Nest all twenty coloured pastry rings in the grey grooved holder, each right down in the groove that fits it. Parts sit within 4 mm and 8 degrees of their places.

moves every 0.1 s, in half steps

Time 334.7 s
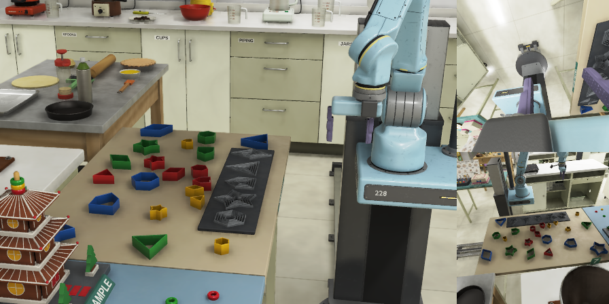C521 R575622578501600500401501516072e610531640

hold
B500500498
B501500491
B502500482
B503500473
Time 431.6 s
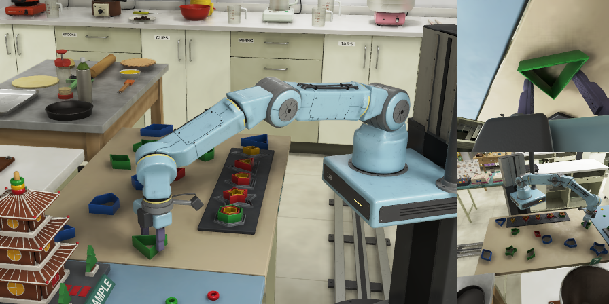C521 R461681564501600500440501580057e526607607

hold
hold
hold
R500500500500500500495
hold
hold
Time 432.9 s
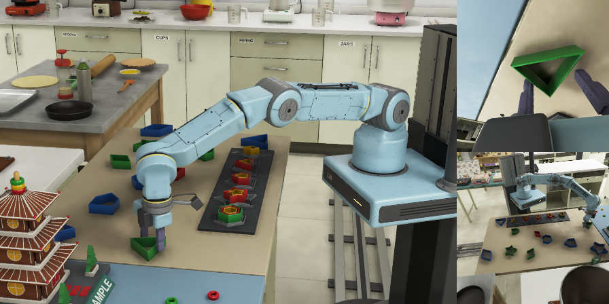C521 R461681564501600500440501580061e526607607

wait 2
R500490500
R500480500
R500466500
R502460500
R502470498
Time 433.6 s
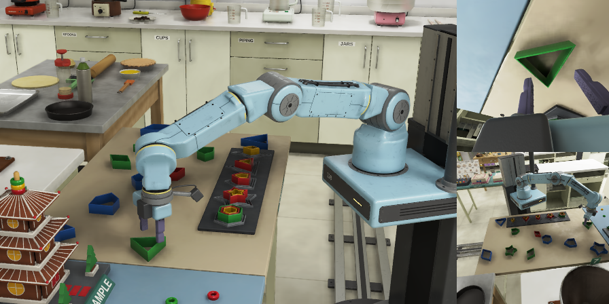C521 R461674564501600500441501580061e527603607

R504488497
hold
R502502498
hold
R500502500
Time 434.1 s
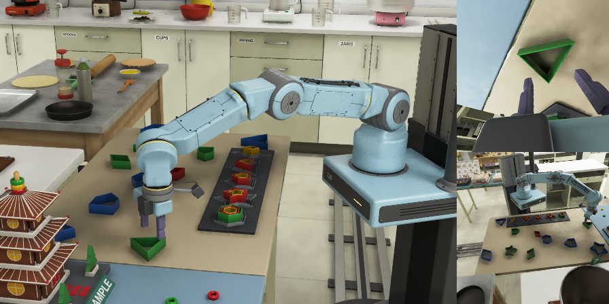C521 R462673563501600500440501580061e528603607

hold
hold
R497502496
R497502492
R497506492
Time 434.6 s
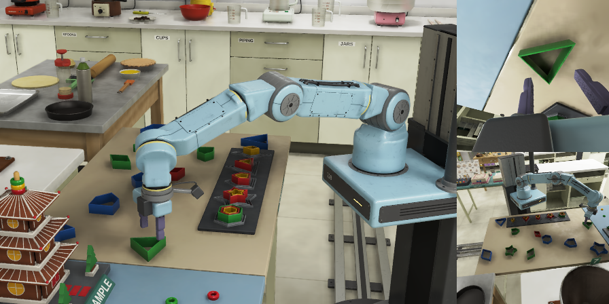C521 R462673563501600500440501580061e527604607

R499510492
R499516494
R497520496
R500522498
R500524500
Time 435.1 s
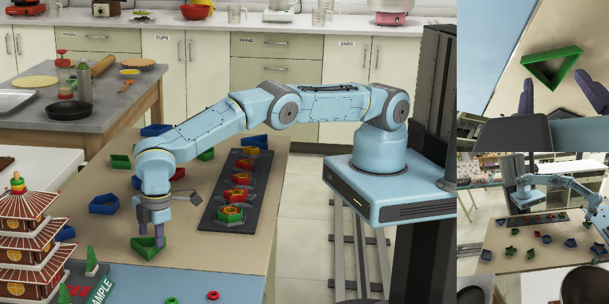C521 R461678561501600500440501580061e527609606

R498518502
R497514505
R498508502
hold
hold
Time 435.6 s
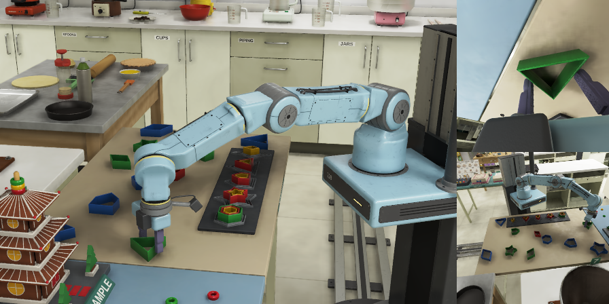C521 R461681562501600500440501580061e526610606

R500500500500500500488
hold
hold
hold
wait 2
R500500500500500500496
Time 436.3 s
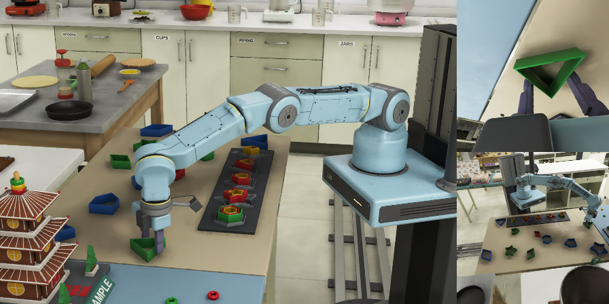C521 R461681562501600500440501580049e526610606

hold
hold
hold
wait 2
R500500500500500500516
hold
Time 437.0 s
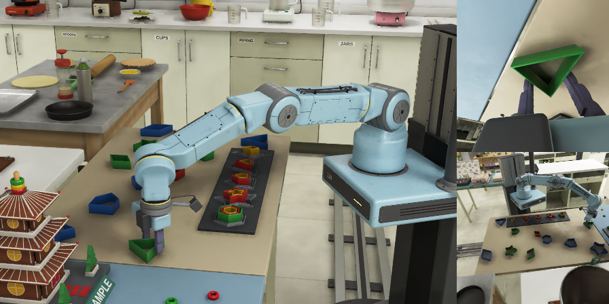C521 R461681562501600500440501580045e526610606

hold
hold
hold
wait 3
R500490500
R500478500
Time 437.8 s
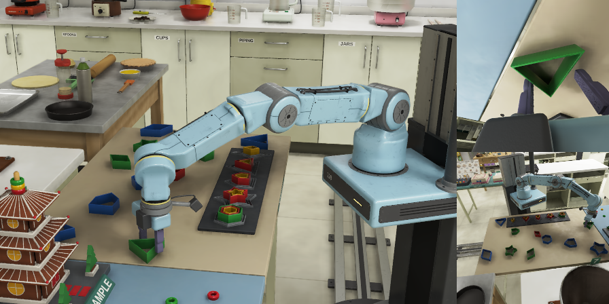C521 R461680562501600500440501580061e526610606

R500464500
R500460500
R502470498
R501490496
hold
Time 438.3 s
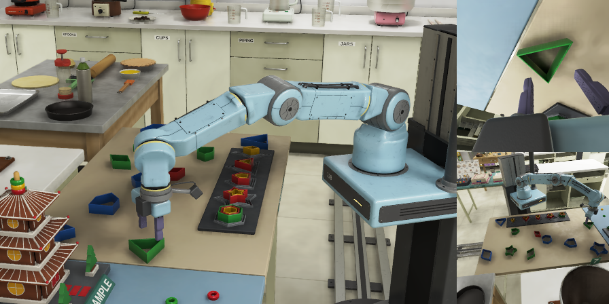C521 R461673561501600500440501580061e527606607

R500502500
hold
R500502500
hold
hold
R499502496
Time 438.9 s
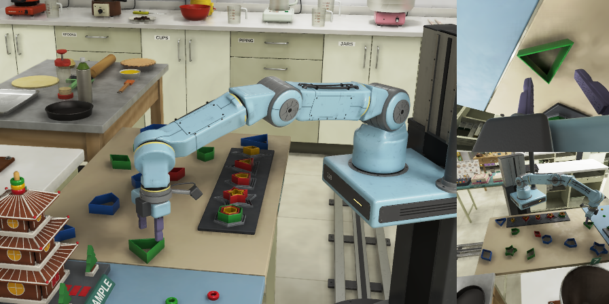C521 R461673561501600500440501580061e527607607

R499504492500498500500
R499508492
R499508492500498500500
R499514494
R499520496
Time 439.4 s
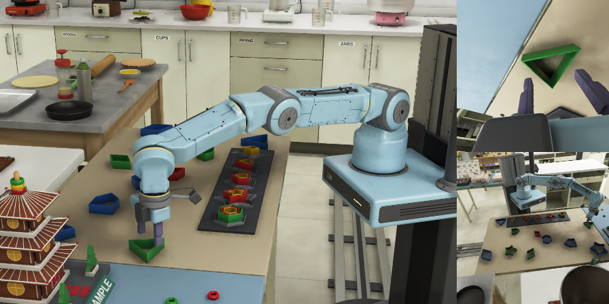C521 R461676559501600500439501579061e526611606

R500522498
R500522500
R498522502
R497516505
hold
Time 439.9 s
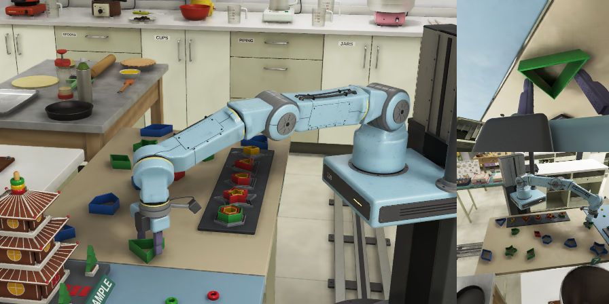C521 R460681560501600500439501579061e526615606

hold
hold
R500500500500500500488
hold
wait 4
R500500500500500500496
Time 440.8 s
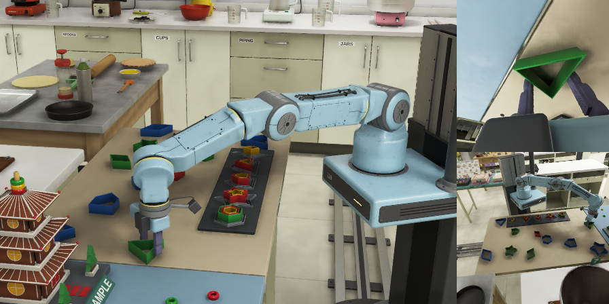C521 R460681560501600500439501579049e526615606

R500500500500500500497
hold
hold
hold
hold
R500500500500500500515
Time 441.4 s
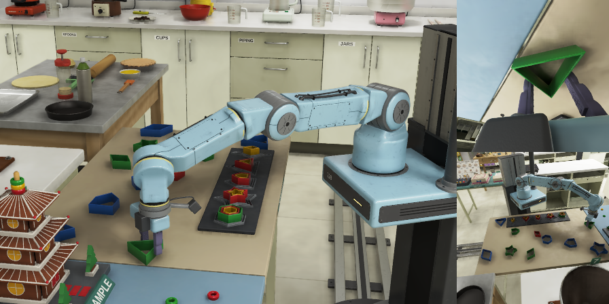C521 R460681560501600500439501579048e526615606

hold
hold
hold
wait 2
R500490500
R500478500
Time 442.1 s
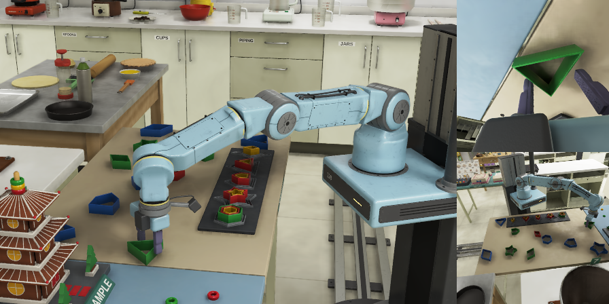C521 R460681560501600500439501579061e526614606

R500464500
R500460500
R502472498
R503486495
R501500496
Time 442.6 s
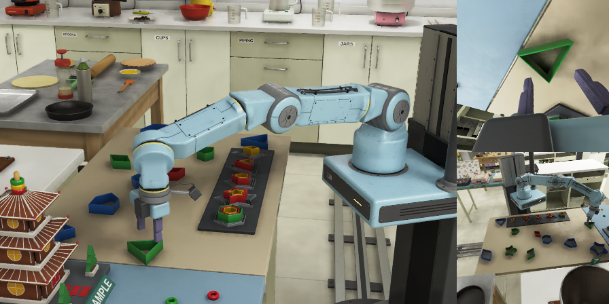C521 R461673559501600500439501579061e526610606

hold
R500504502
hold
R500500500
hold
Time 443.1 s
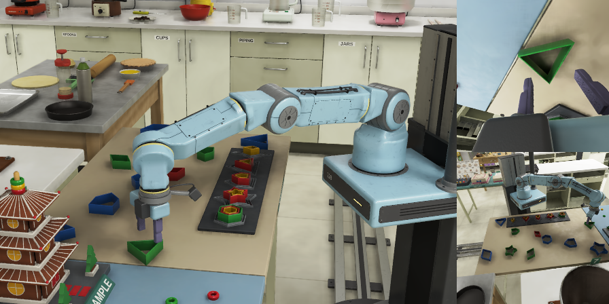C521 R461673559501600500439501579061e526611606

hold
R499502496500498500500
R499504494
R499506492500498500500
R499508492500498500500
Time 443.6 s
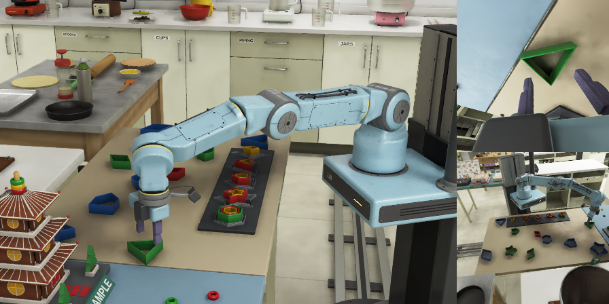C521 R460674558501600500438501578061e526614606

R499516494500498500500
R500520498
R500522500
R500522500
R498520500
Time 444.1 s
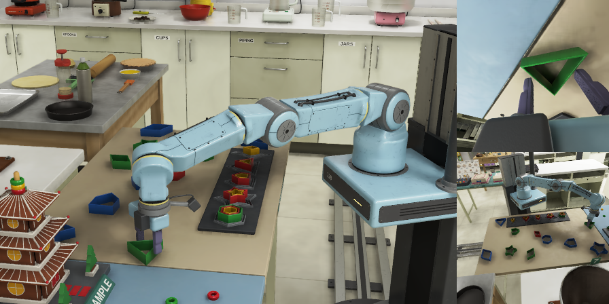C521 R460680558501600500437501578061e525619605

R496514503
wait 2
R500500500
hold
R500500500500500500488
hold
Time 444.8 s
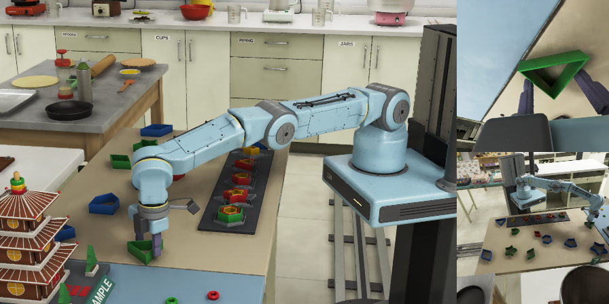C521 R460681558501600500438501578058e525621606

hold
hold
hold
hold
R500500500500500500497
hold
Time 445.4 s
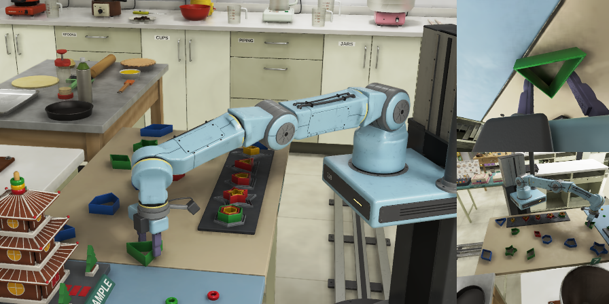C521 R460681558501600500438501578047e525621606

hold
hold
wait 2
R500500500500500500515
hold
hold
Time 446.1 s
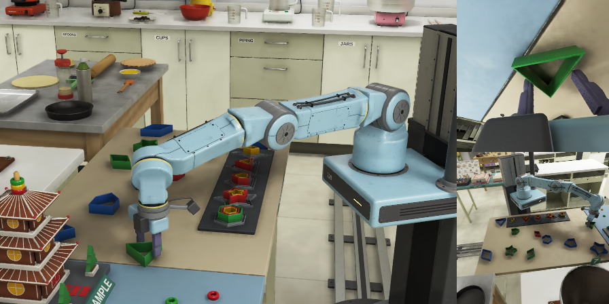C521 R460681558501600500438501578061e525621606

hold
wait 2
R500490500500500500511
R500478500
R500464500
R500460500500498500500
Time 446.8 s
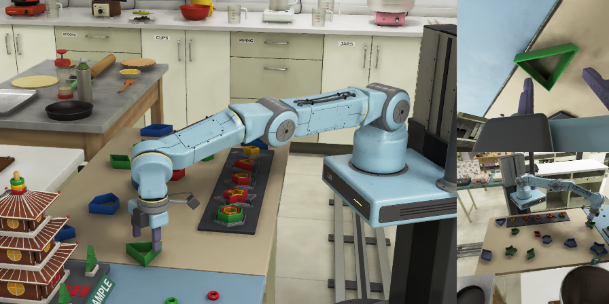C521 R460677558501600500438501578072e525618606

R500470502498490502500
R503486504496480503500
R503496506493464505500
R501500510489452510500
R504498512489448510500
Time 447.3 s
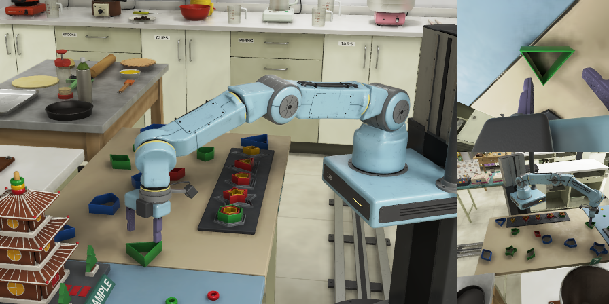C521 R460673559497600494420501559072e527603608

R505498507491454507500
R503500506492468503500
R503500504494482503500
R500502502
R500502500500498500500
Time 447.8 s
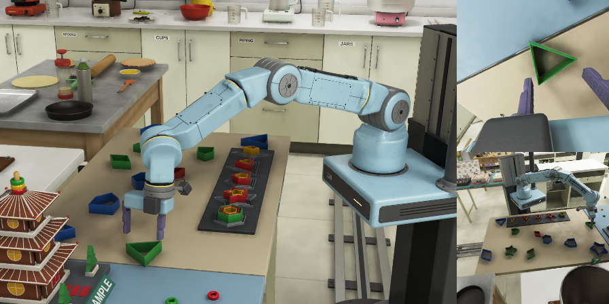C521 R461673561495599487407501537072e527596612

hold
R498502500
hold
hold
R500508500
